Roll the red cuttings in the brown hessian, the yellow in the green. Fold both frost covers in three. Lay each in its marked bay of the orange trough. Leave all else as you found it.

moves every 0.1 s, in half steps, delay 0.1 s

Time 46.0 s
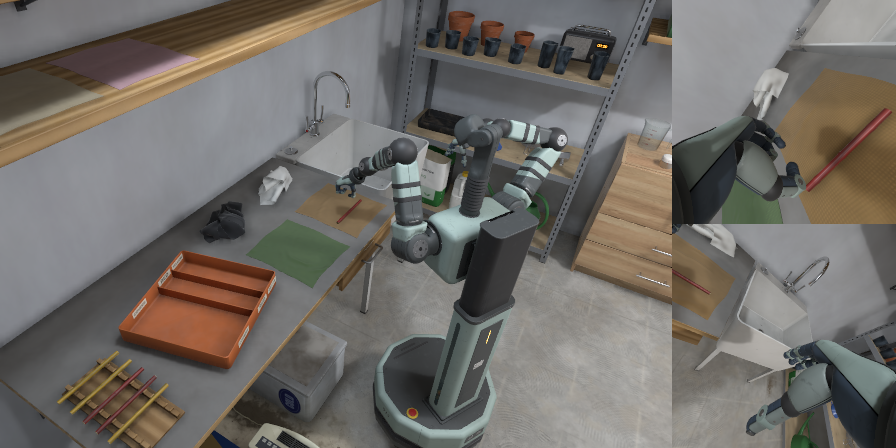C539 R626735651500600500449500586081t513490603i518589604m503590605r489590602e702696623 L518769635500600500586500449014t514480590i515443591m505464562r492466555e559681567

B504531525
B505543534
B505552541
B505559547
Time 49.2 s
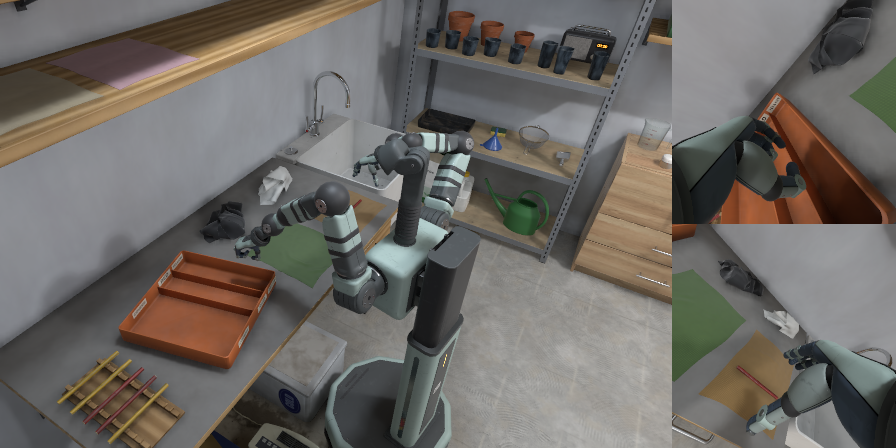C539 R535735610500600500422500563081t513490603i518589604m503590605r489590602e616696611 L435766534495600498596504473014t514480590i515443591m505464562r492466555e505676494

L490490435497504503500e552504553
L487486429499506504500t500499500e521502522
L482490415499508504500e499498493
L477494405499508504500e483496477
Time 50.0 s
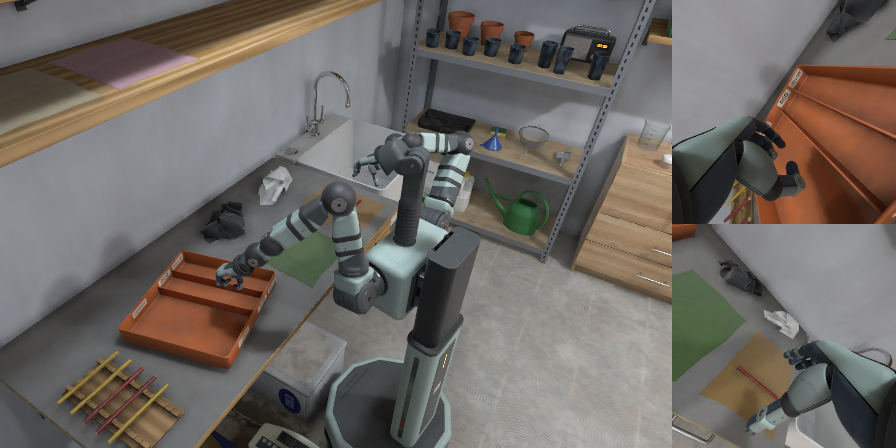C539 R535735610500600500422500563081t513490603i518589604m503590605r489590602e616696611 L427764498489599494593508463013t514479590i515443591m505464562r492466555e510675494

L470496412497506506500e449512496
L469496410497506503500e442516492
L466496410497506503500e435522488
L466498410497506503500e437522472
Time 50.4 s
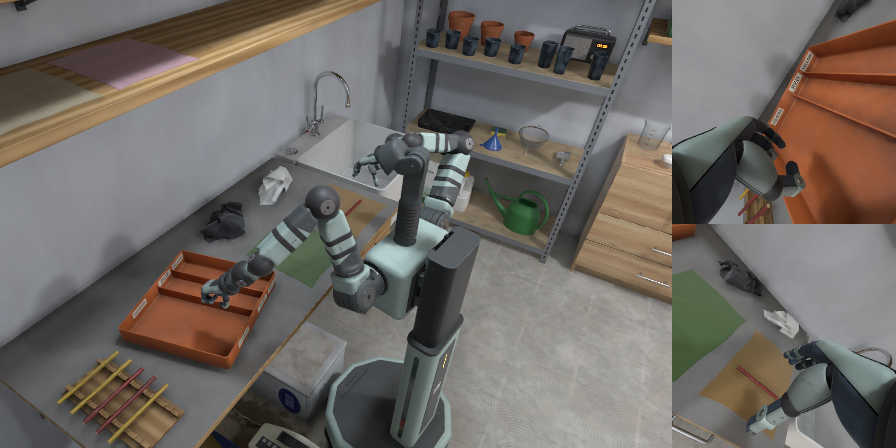C539 R535735610500600500422500563081t513490603i518589604m503590605r489590602e616696611 L420763478486599492590509458013t514479590i515443591m505464562r492466555e499677493

L465498412497504503500e447518451
L463498413497504503500e447522448
L462498415497504503500e450526445
L460502416497504503500e457528436
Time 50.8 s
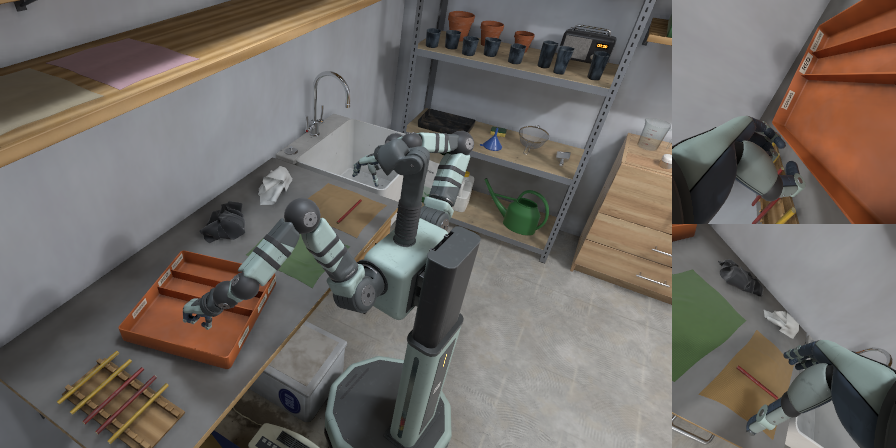C539 R535735610500600500422500563081t513490603i518589604m503590605r489590602e616696611 L412763459484598491588510454013t514479590i515443591m505464562r492466555e487682484

L460506416497504503500
L460510416497504503500
L460514416497504503500
L457520419
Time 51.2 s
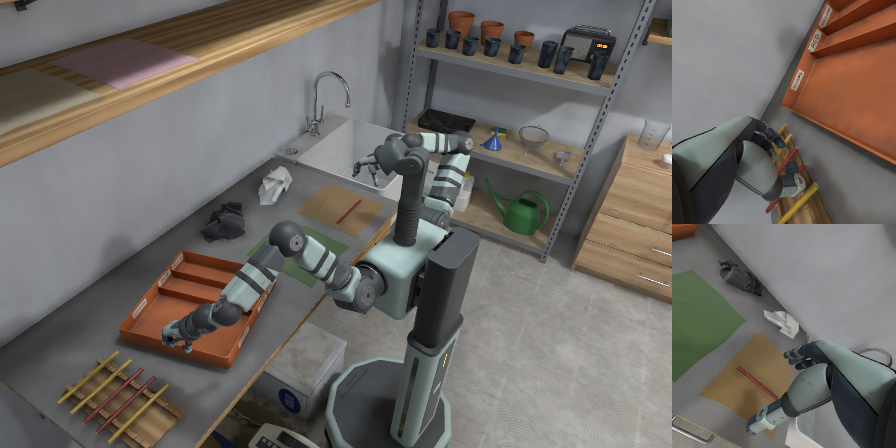C539 R535735610500600500422500563081t513490603i518589604m503590605r489590602e616696611 L402765441483598489587510451013t514479590i515443591m505464562r492466555e479688469

L457524422499502501500
L454528424499502501500
L453532429
L459542437499500501500
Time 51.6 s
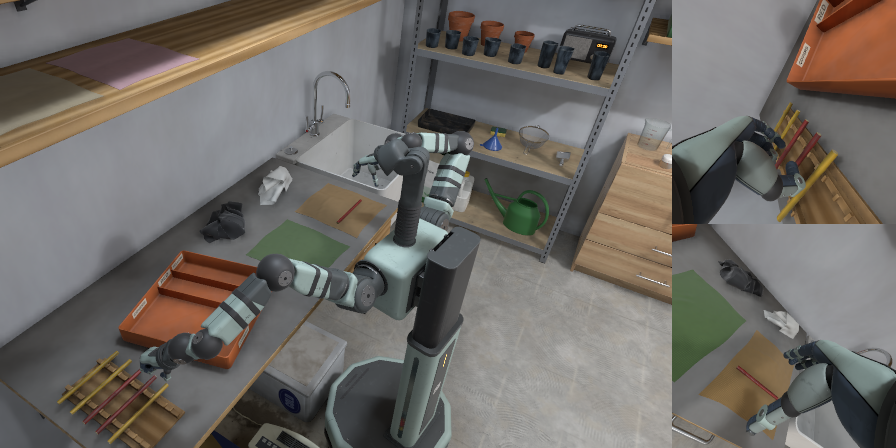C539 R535735610500600500422500563081t513490603i518589604m503590605r489590602e616696611 L392771424482598489586510450013t514479590i515443591m505464562r492466555e473701452

L464550449
L472544460499500501500
L482534473
L493518487
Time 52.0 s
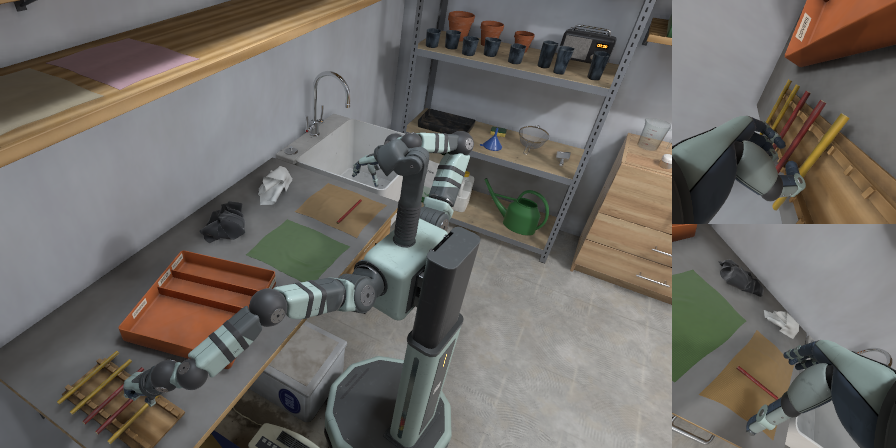C539 R535735610500600500422500563081t513490603i518589604m503590605r489590602e616697611 L384783413482598488586510450013t514479590i515443591m505464562r492466555e468720438

L500504497
hold
hold
hold
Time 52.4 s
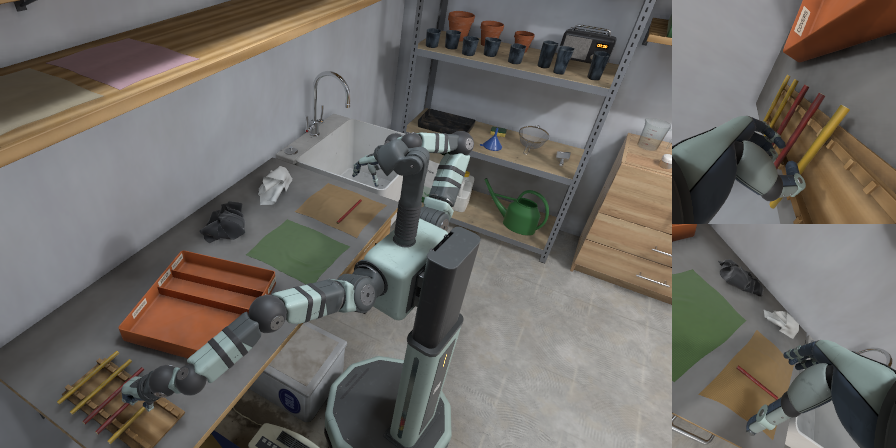C539 R535735610500600500422500563081t513490603i518589604m503590605r489590602e616697611 L384783412482598488586510450013t514479590i515443591m505464562r492466555e468721437

hold
L504496501
hold
L504496501
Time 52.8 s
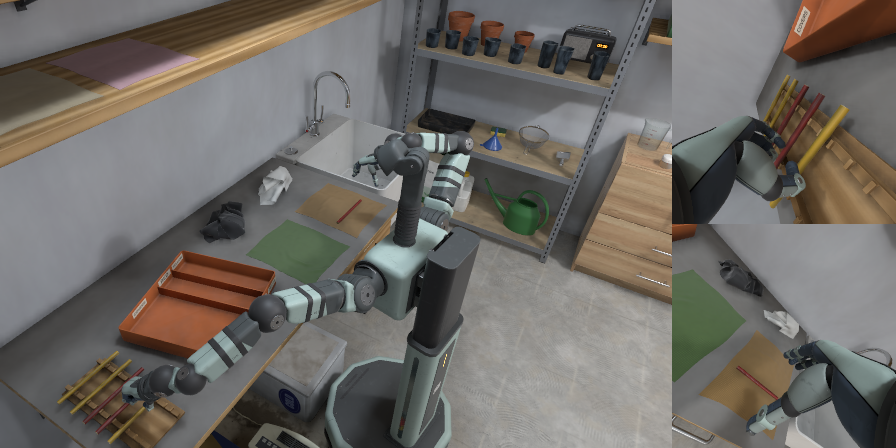C539 R535735610500600500422500563081t513490603i518589604m503590605r489590602e616697611 L384783412482598488586510450013t514479590i515443591m505464562r492466555e468721437

L504498501
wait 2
L501502499
L500506494
L497512491499502501500
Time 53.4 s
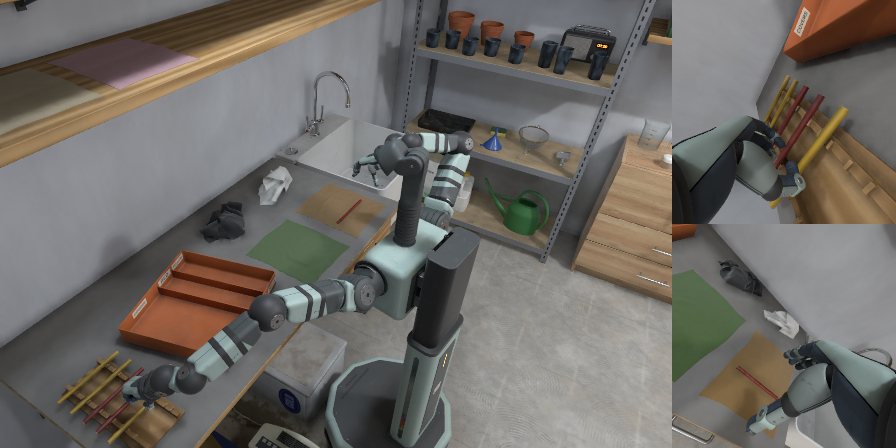C539 R535735610500600500422500563081t513490603i518589604m503590605r489590602e616697611 L384784412482598488586510450013t514479590i515443591m505464562r492466555e468722437

L496516490
L497520491
L497520491
L497520494
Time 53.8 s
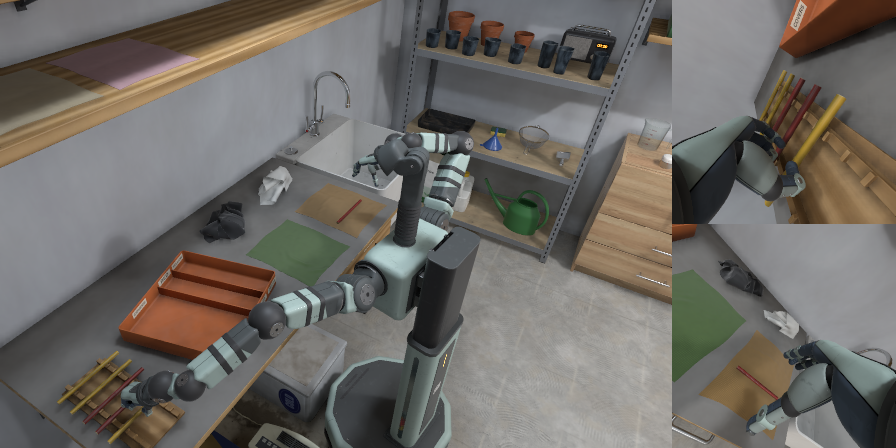C539 R535735610500600500422500563081t513490603i518589604m503590605r489590602e616697611 L383787410481597488586510449013t514479590i515443591m505464562r492466555e468726435

L500520497
L501516499
L501512499
L503504500
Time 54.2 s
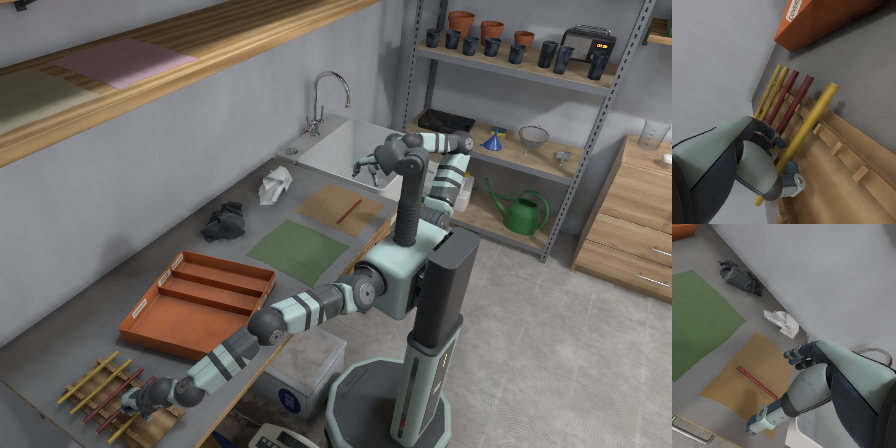C539 R535735610500600500422500563081t513490603i518589604m503590605r489590602e616697611 L382792409481597488586510449013t514479590i515443591m505464562r492466555e467730434

hold
hold
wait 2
Lt500497500i500503500
Lt500496500i500505500
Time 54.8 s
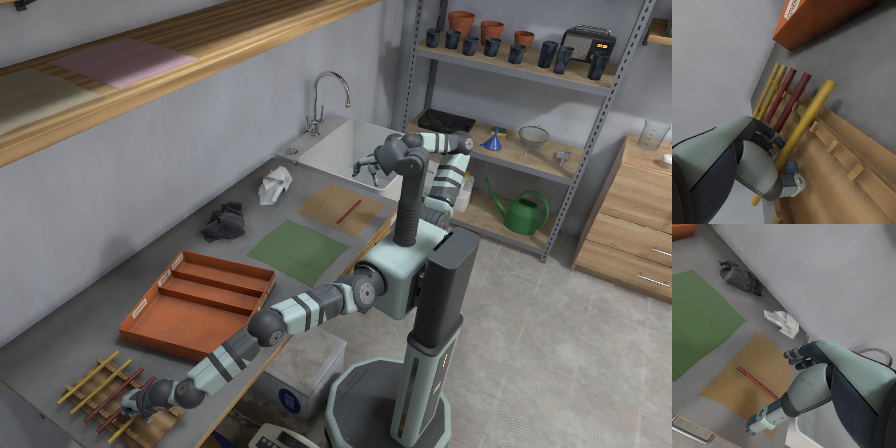C539 R535735610500600500422500563081t513490603i518589604m503590605r489590602e616697611 L382793409481597488586510449013t514478590i515443591m505464562r492466555e467731434

Lt500496500
Lt500497500i500505500
Li500505500
Lt500498500i501505500
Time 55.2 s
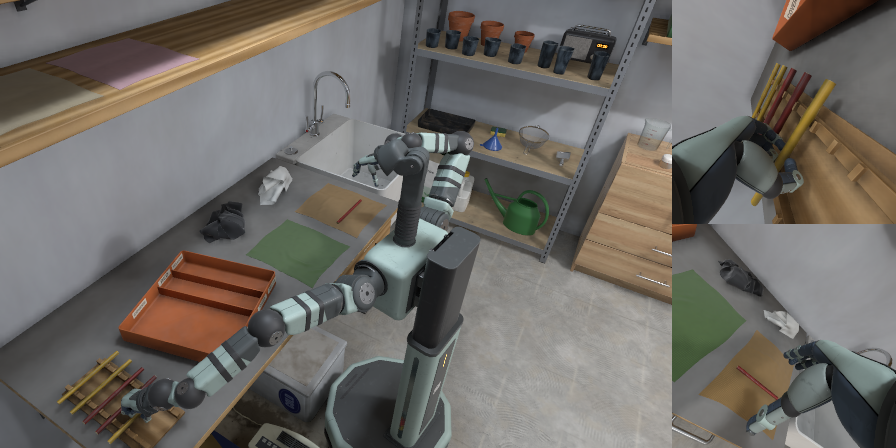C539 R535735610500600500422500563081t513490603i518589604m503590605r489590602e616697611 L382793409481597488586510449006t514474590i515448592m505464562r492466555e467731434

Lt500498500i501505500
Lt500502500i500501500
Lt500499499i500502498m500500499r500500499
Lt500497498i500503497m500500497r500500497
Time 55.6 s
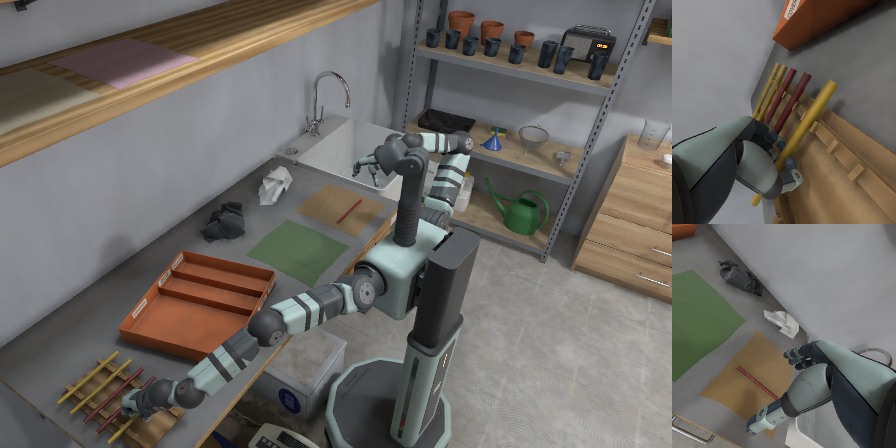C539 R535735610500600500422500563081t513490603i518589604m503590605r489590602e616697611 L382793409481597488586510449004t514474590i515451592m505464562r492466555e467731434

hold
Lt501496499i501503499m500500497
Lm500500497r500500498
Lr500500498
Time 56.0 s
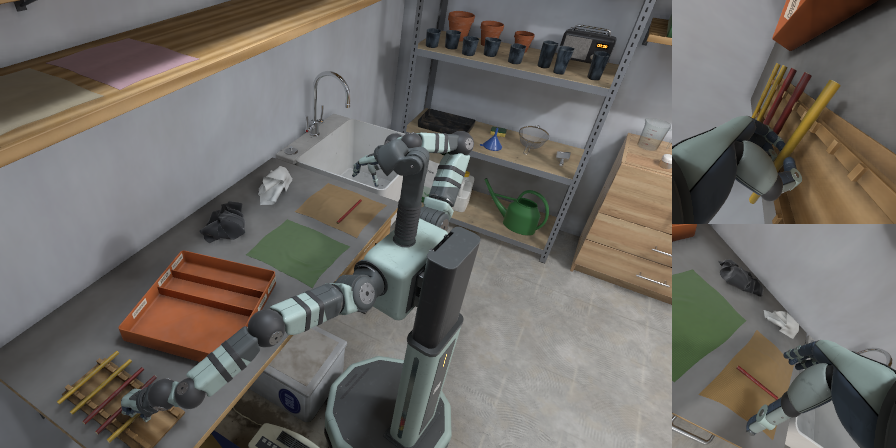C539 R535735610500600500422500563081t513490603i518589604m503590605r489590602e616697611 L382793409481597488586510449002t515473590i516452591m505464559r492466553e467731434

Li500504499m500500497r500500498
Lr500500498
hold
Lt500496499m500499499r500499498
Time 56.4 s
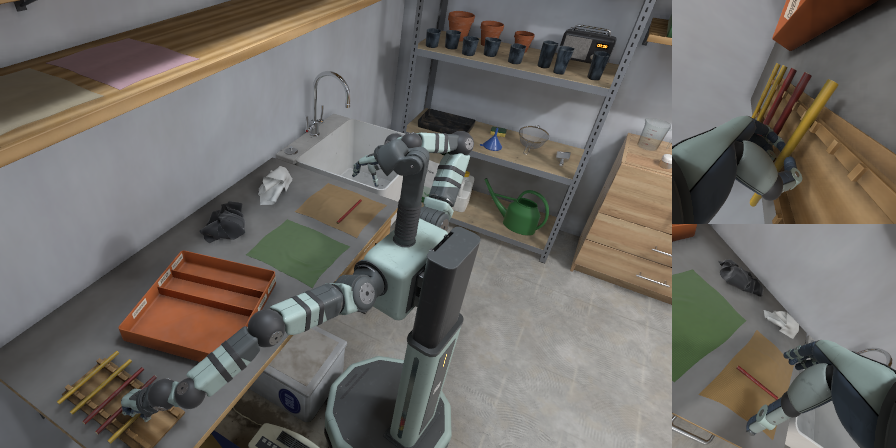C539 R535735610500600500422500563081t513490603i518589604m503590605r489590602e616697611 L382793409481597488586510449002t515473590i515453592m506464556r492466550e467731434

hold
hold
L503492500
L503486500
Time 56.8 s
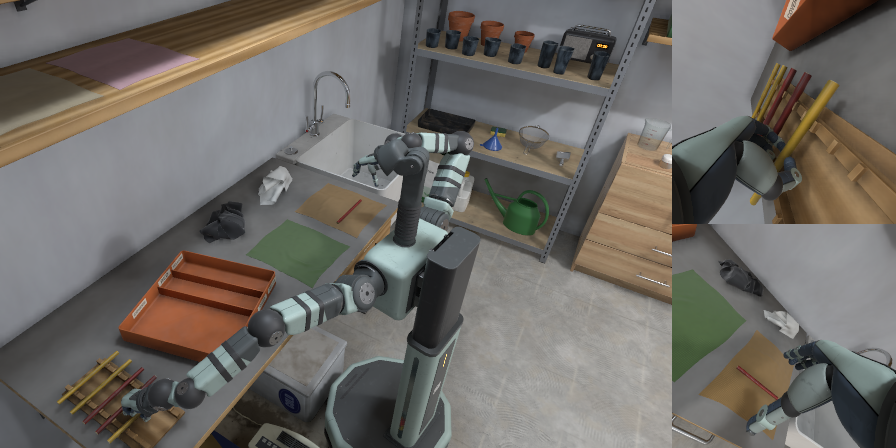C539 R535735610500600500422500563081t513490603i518589604m503590605r489590602e616697611 L382793409481597488586510450002t515473590i515453592m506463555r492465549e467731434

L503484500
L503484500
L503484500
L504484501
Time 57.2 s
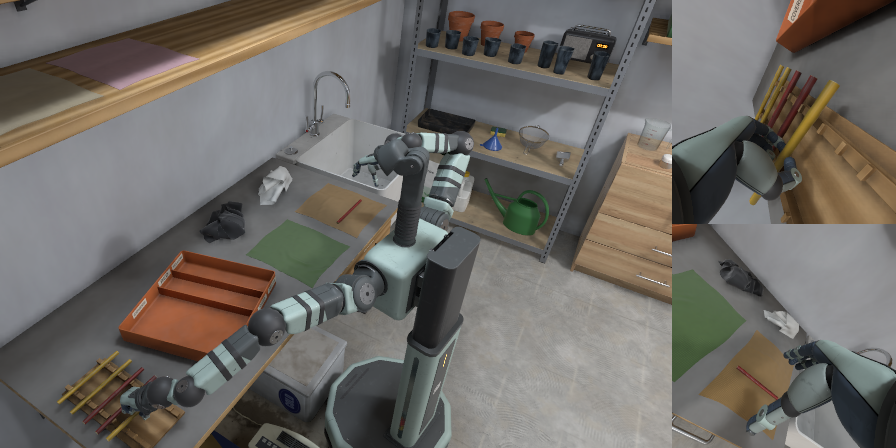C539 R535735610500600500422500563081t513490603i518589604m503590605r489590602e616697611 L382790409481597488586510450002t515473590i515453592m506463555r492465549e468730434

L504484501
L501484501
L501484501
L503486500
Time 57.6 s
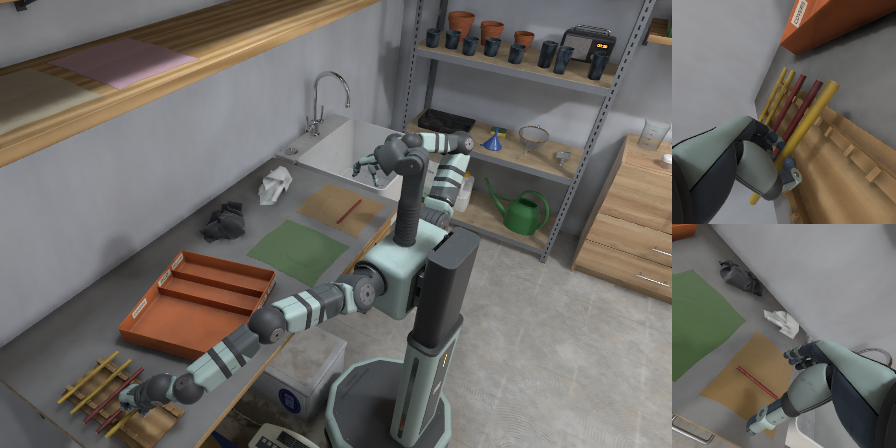C539 R535735610500600500422500563081t513490603i518589604m503590605r489590602e616697611 L382787409481597488586510449002t515473590i515453592m506463555r492465549e468728434

hold
hold
hold
L504484504
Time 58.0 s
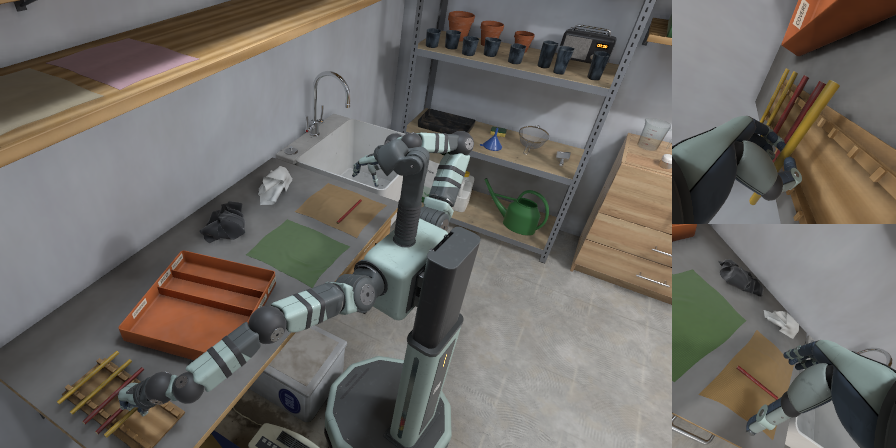C539 R535735610500600500422500563081t513490603i518589604m503590605r489590602e616697611 L382786409481597488586510449002t515473590i515453592m506463555r492465549e468728434

L504468507
L505452514
L507446521
L508448537
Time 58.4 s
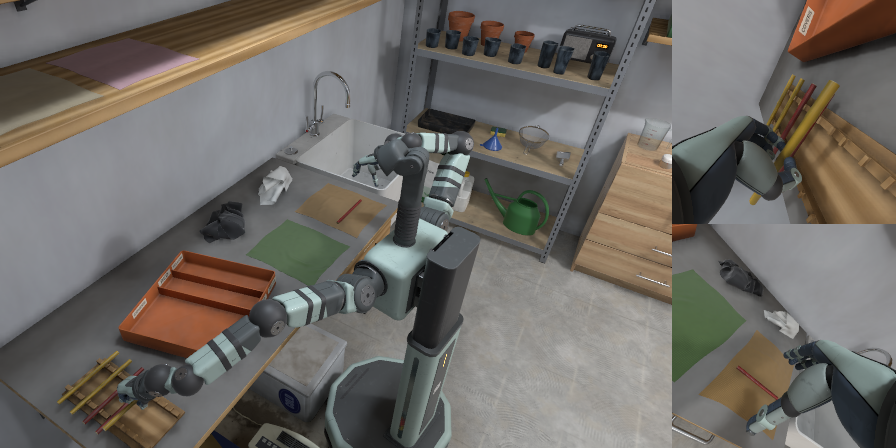C539 R535735610500600500422500563081t513490603i518589604m503590605r489590602e616697611 L383779411481597488586510449002t515473590i515453592m506463555r492465549e469723436

L509454552
L507462574501498499500
L507470588500496497500
L506476595
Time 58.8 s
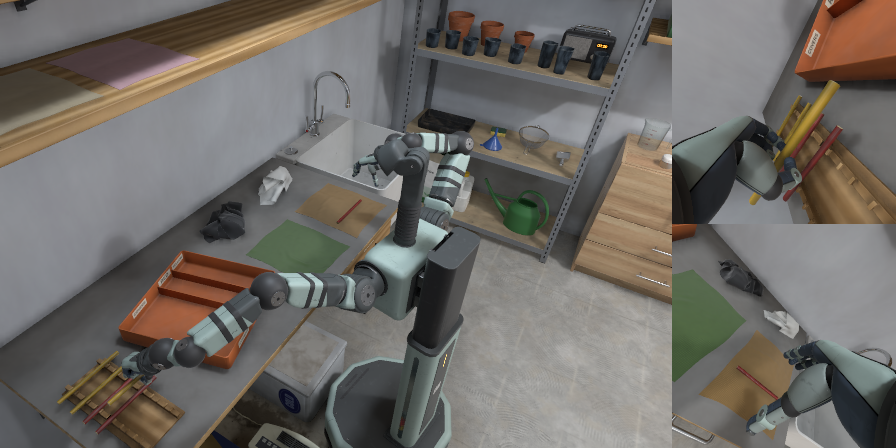C539 R535735610500600500422500563081t513490603i518589604m503590605r489590602e616697611 L384770424482598488586510450002t515473590i515453592m506463555r492465549e469710445

L504482596499496499500
L504486596500496497500
L507488596500498497500
L508488595499498499500
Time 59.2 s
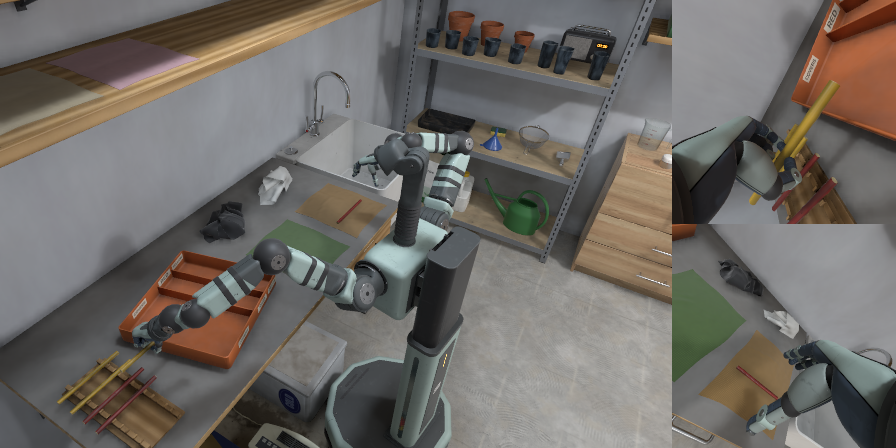C539 R535735610500600500422500563081t513490603i518589604m503590605r489590602e616696611 L384766445484598487588508452002t515473590i515453592m506463555r492465549e469699464

L511490595499498499500
L515492596500498497500
L520496595
L521498594499500499500
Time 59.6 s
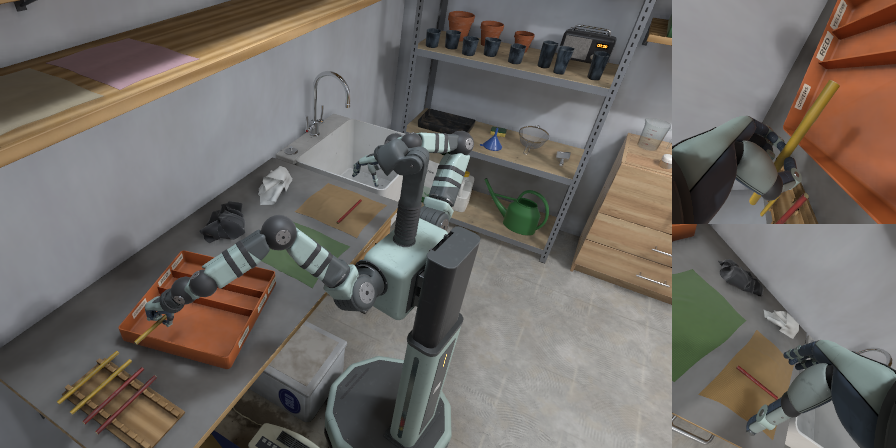C539 R535735610500600500422500563081t513490603i518589604m503590605r489590602e616696611 L387765469486598486588506454002t515473590i515453592m506463555r492465549e473692484

L525498592499500499500
L527498594
L528500592
L530500591499500499500
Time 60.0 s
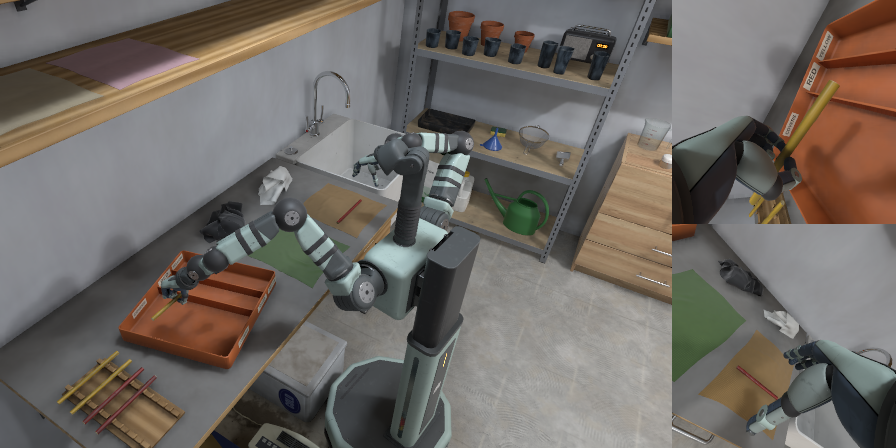C539 R535735610500600500422500563081t513490603i518589604m503590605r489590602e616696611 L391764487486598485588506454002t515473590i515453592m506463555r492465549e478690495

L530500591
L531498590500502497500
L533498588
L537498587
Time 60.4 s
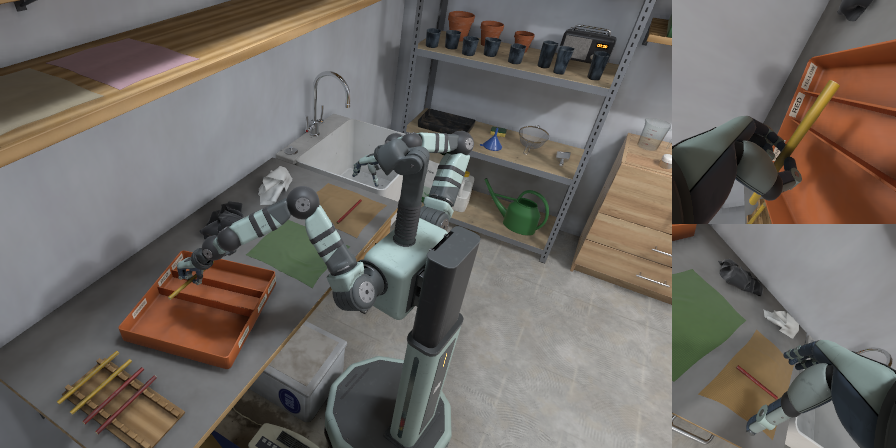C539 R535735610500600500422500563081t513490603i518589604m503590605r489590602e616696611 L398764509487598485588504453002t515473590i515453592m506463555r492465549e488689511

L541500585
L547500583499500499500e546498536
L550500580e544488516
L554500576499502499500e541482499
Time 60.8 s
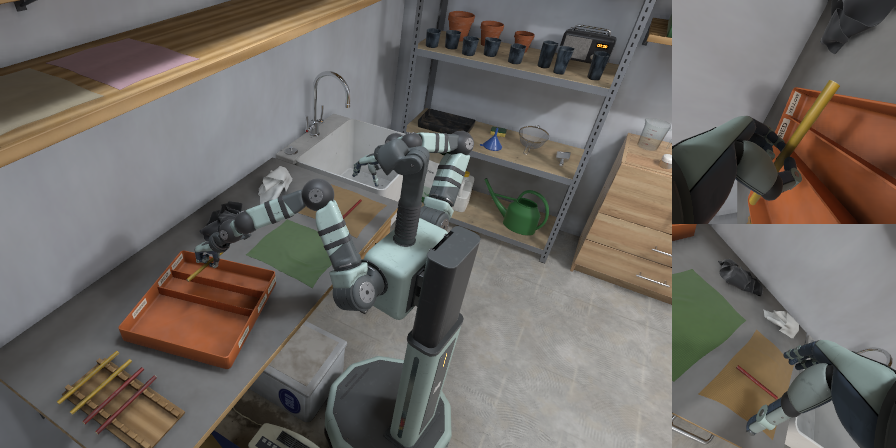C539 R535735610500600500422500563081t513490603i518589604m503590605r489590602e616696611 L407765526488598484588503453002t515473590i515453592m506463555r492465549e496689518

L560502573e538480494
L564504569e536482491
L567506566499502499500e528484489
L571508562e524486488
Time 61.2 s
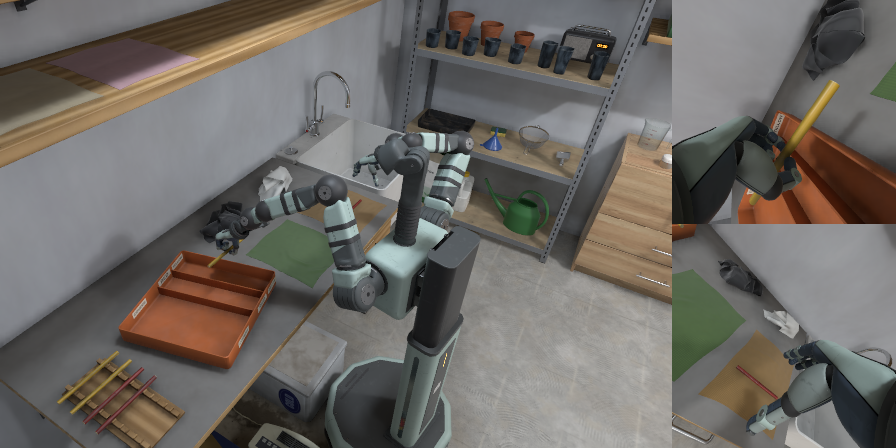C539 R535735610500600500422500563081t513490603i518589604m503590605r489590602e616696611 L420765542488598484588503452002t515473590i515453592m506463555r492465549e505685517

L575510558e520488486
L577512554500502500500e514490486
L578512549499504499500e509492489
L581514547e503494492
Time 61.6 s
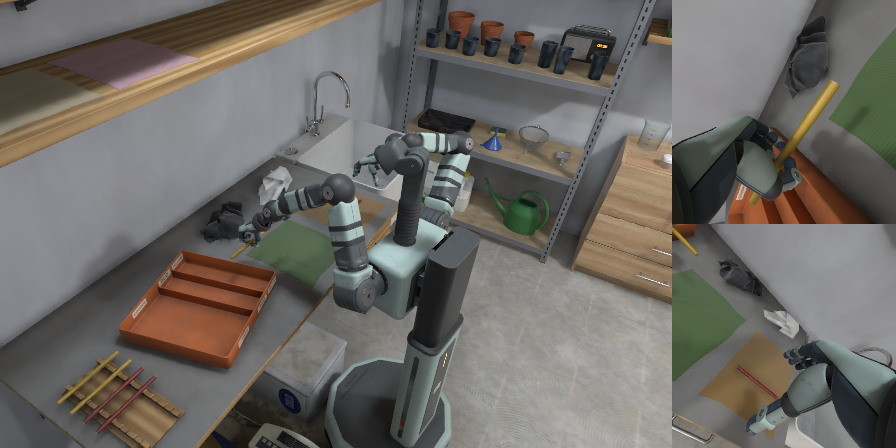C539 R535735610500600500422500563081t513490603i518589604m503590605r489590602e616696611 L436767556488598483587502451002t515473590i515453592m506463555r492465549e510682514

L586516542500502497500e499496493
L587516538e493500496
L587516535500504500500e490502501
L587516532e487506507
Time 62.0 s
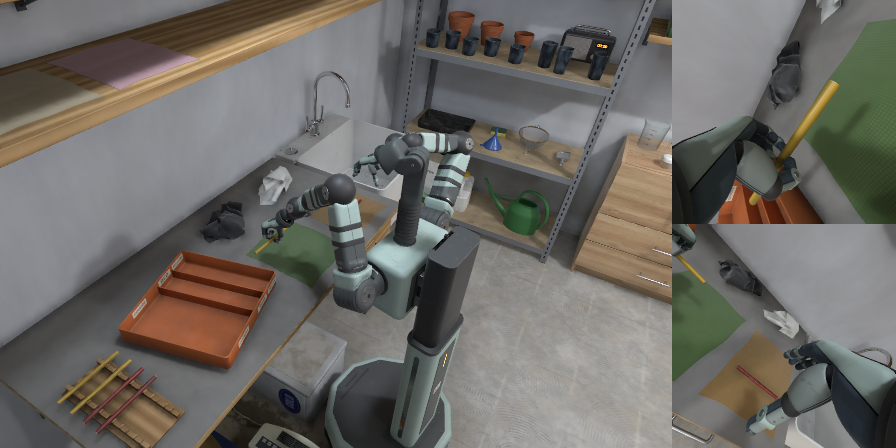C539 R535735610500600500422500563081t513490603i518589604m503590605r489590602e616696611 L455771565490598484587501450002t515473590i515453592m506463555r492465549e510681512

L590516530499502499500e486510514
L587516527499502499500e483516520
L580514522500504500500e481518524
L568512515e486516522
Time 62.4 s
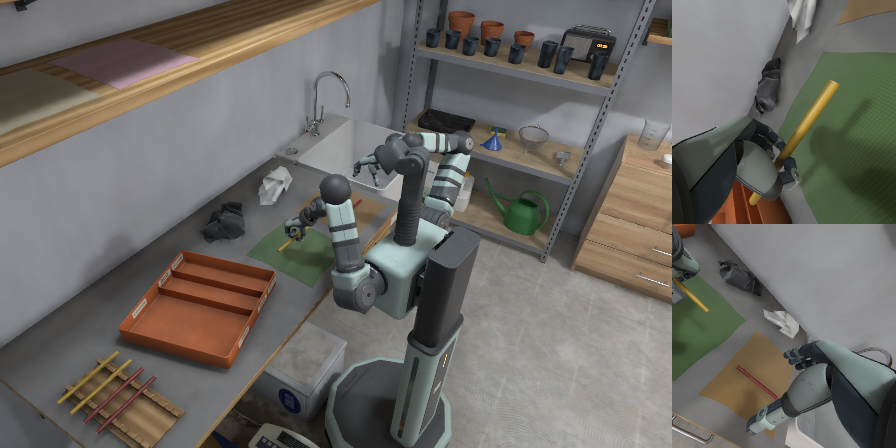C539 R535735610500600500422500563081t513490603i518589604m503590605r489590602e616696611 L474774572489598483586500449002t515473590i515453592m506463555r492465549e507683515

L551508509e491514520
L528504503e496510513
hold
hold
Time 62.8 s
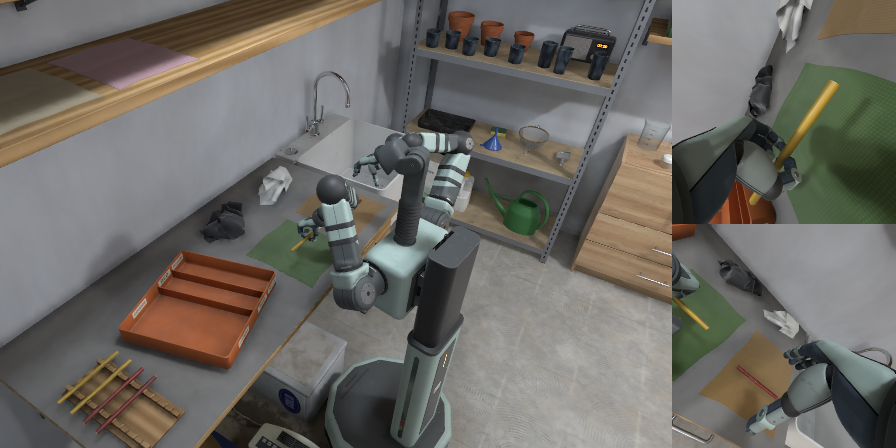C539 R535735610500600500422500563081t513490603i518589604m503590605r489590602e616696611 L483776574489598483585500448002t515473590i515453592m506463555r492465549e505686518

hold
Lt501496498m500500499r500499499
hold
hold
L499500496
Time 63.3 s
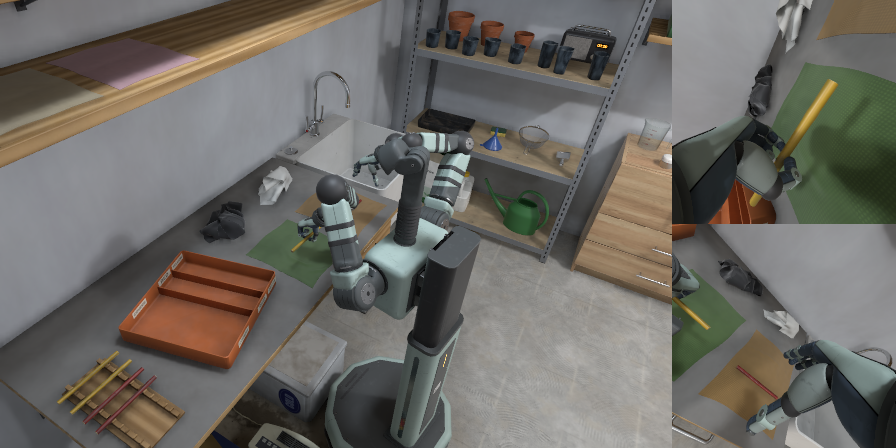C539 R535735610500600500422500563081t513490603i518589604m503590605r489590602e616696611 L483776574489598483585500448002t515472590i515453592m506463554r492464548e505686518

hold
hold
hold
L500508497
L500522497
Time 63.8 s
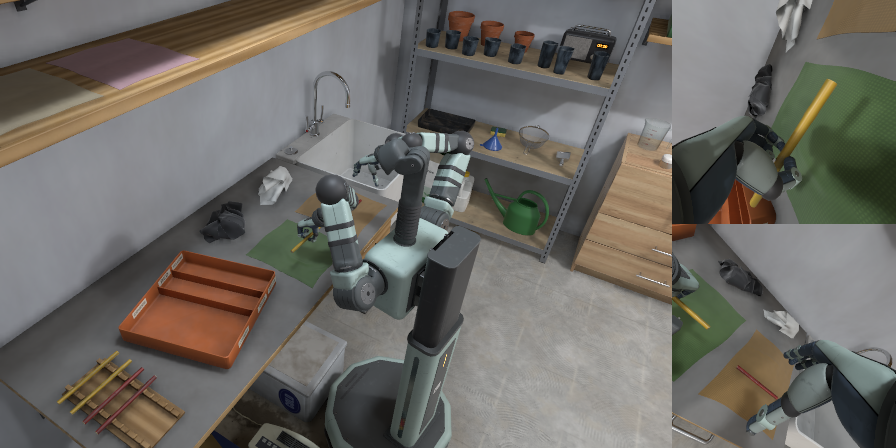C539 R535735610500600500422500563081t513490603i518589604m503590605r489590602e616696611 L483776574489598483585500448002t515472590i515453592m506463554r492464548e505686518

L499536496
L497546494
L497550494
L500548494500498500500
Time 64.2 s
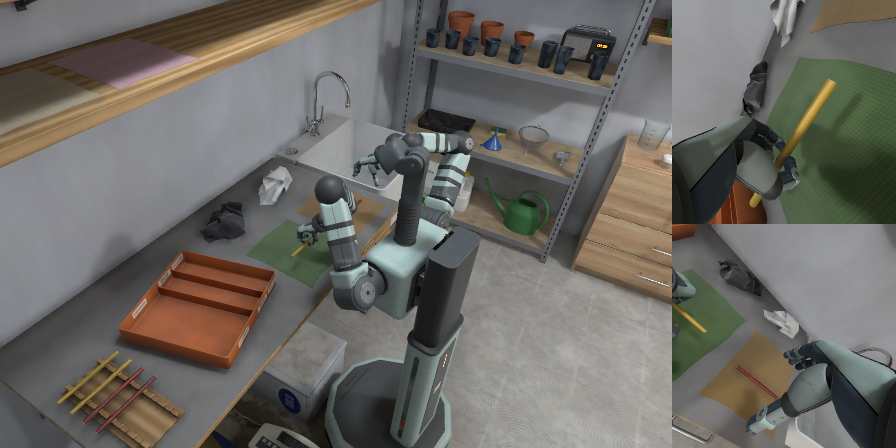C539 R535735610500600500422500563081t513490603i518589604m503590605r489590602e616696611 L482784573489598483585500448002t515472590i515453592m506463554r492464548e504689522

L500540494
L499528496
L500514497
hold
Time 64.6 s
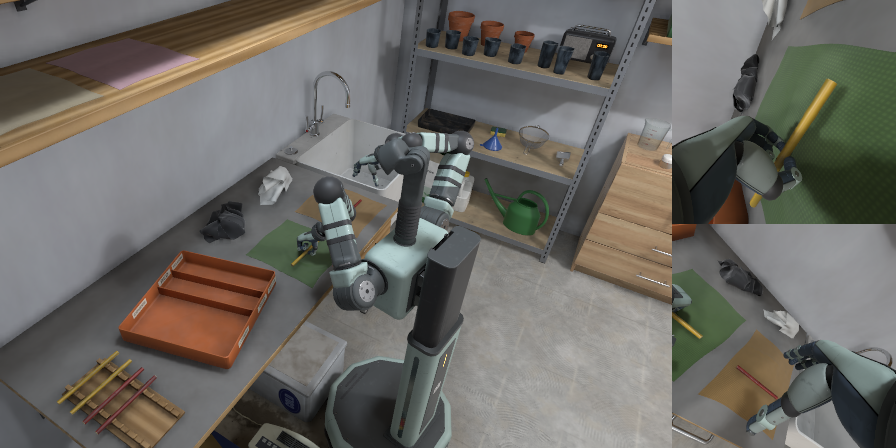C539 R535735610500600500422500563081t513490603i518589604m503590605r489590602e616696611 L482793573489598483586500449002t515472590i515453592m506463554r492464548e503694528

hold
L500498497
hold
L500502497e491506503
L500506497e484512504
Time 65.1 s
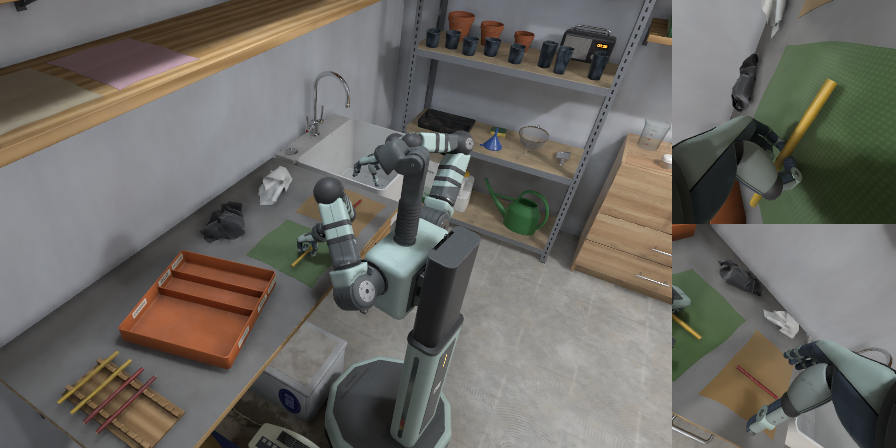C539 R535735610500600500422500563081t513490603i518589604m503590605r489590602e616696611 L482793573489598483586500449002t515472590i515453592m506463554r492464548e503694528

L500508497e483514505
L501508499e484512507
L501508499
L500508497
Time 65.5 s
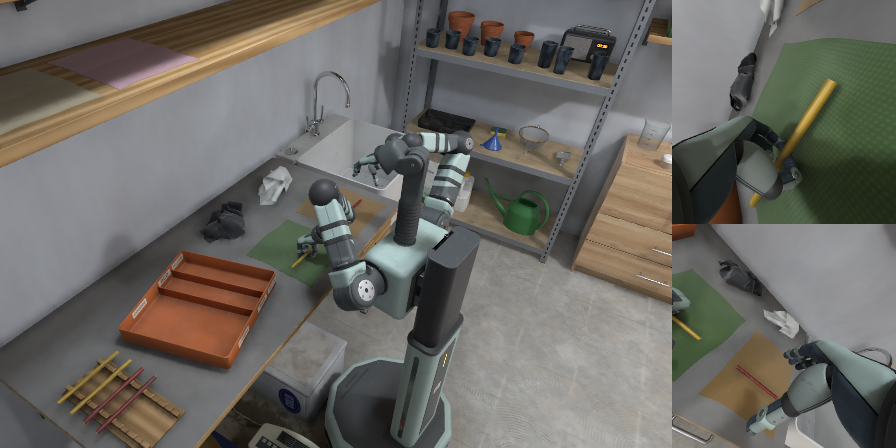C539 R535735610500600500422500563081t513490603i518589604m503590605r489590602e616696611 L482795573490598483586500449002t515472590i515453592m506463554r492464548e500696529

L500508497
L500498497
hold
hold
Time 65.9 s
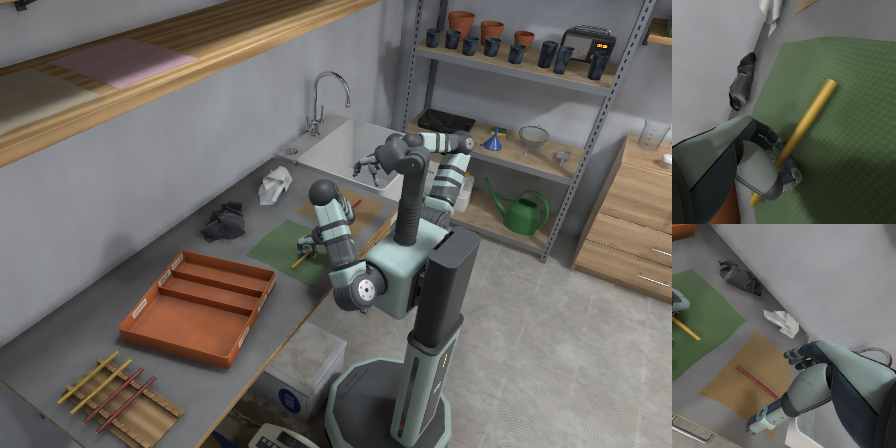C539 R535735610500600500422500563081t513490603i518589604m503590605r489590602e616696611 L482796573489598483586500449002t515473590i515453592m506463554r492464548e499697530

hold
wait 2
Lt500496499i501504498r500500501
L501498499t500499500i500501499m500500502r500501502
Lt499503501i499495500m500500505r500501504
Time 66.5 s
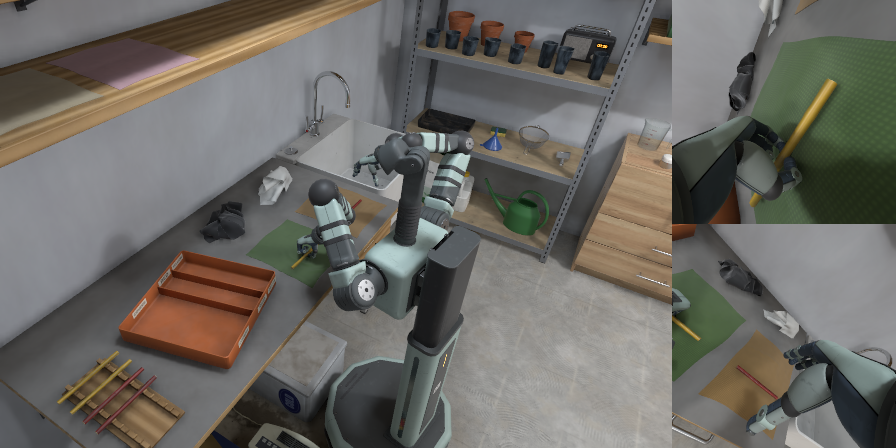C539 R535735610500600500422500563081t513490603i518589604m503590605r489590602e616696611 L482796573489598483586500449002t515473590i516453592m506463554r492464548e499697530

Lt500505501i499491500r500501505
L500498497i499492500m500500503r500501505
Lt500503500m500500505r500501504
hold
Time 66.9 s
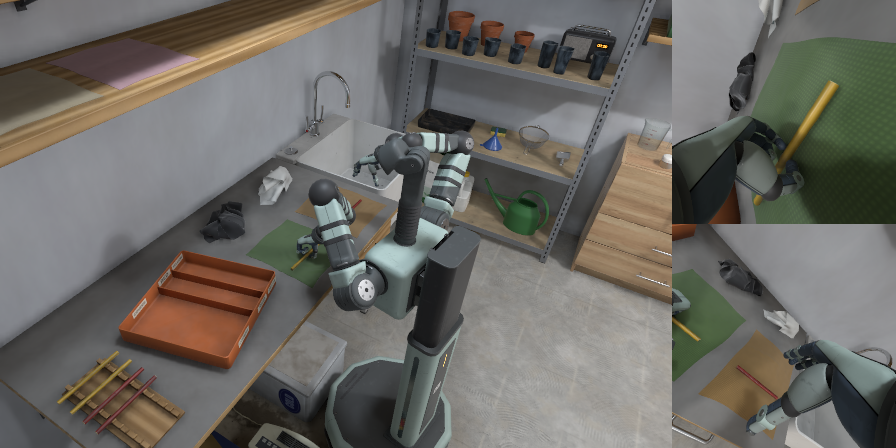C539 R535735610500600500422500563081t513490603i518589604m503590605r489590602e616696611 L482796573489598483586500449011t515477591i514444592m506463559r492466554e499697530

hold
L500484497
L499466496
L496448496
